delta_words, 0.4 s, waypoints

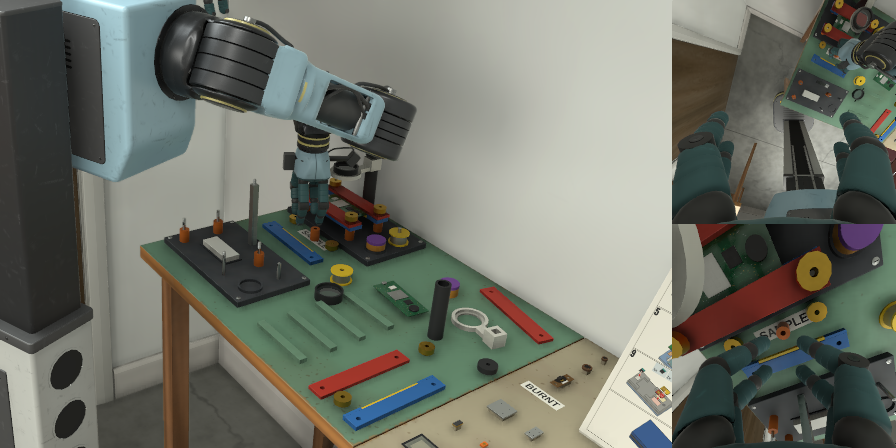R 3 700 1433, -1 100 -1, 22 -1 -98, 27, tips 18 -22 131, 19 21 131, -19 21 131, -19 -21 131. L -232 321 1450, 0 100 0, 86 0 -50, 112, tips 19 66 131, 19 -66 131, -19 -66 131, -19 66 131. Base. Camera 759, 4 45 89, 100 -8 0

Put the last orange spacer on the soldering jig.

R left 1 down 33 away 1 tipaway 0 close 1i500500500m500499500r500500500 L right 0 B500500500
